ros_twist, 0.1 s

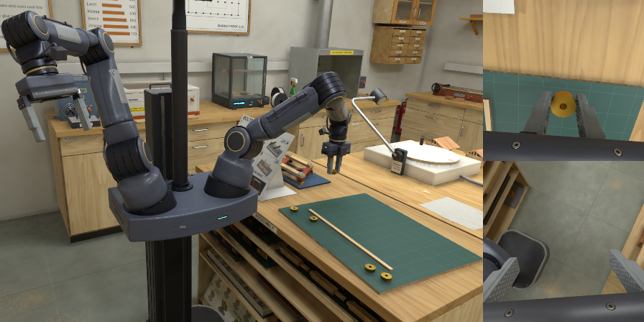R 256 -390 440, 35 20 -91, 50 -86 0, 110. L 101 617 132, 0 1 -100, 7 100 1, 29. Base. Camera 1159 -488 675, -80 50 -33, 51 86 4

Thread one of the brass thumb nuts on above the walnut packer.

right_twist: {linear: {x: -0.003, y: -0.001, z: 0.000}, angular: {x: 0.00, y: 0.00, z: 0.00}}
right_gripper: {position: 0.110}
left_twist: {linear: {x: -0.244, y: -0.055, z: 0.041}, angular: {x: 0.04, y: -0.01, z: 0.63}}
left_gripper: {position: 0.017}
cmd_vel: {linear: {x: 0.000, y: 0.000}, angular: {z: 0.00}}
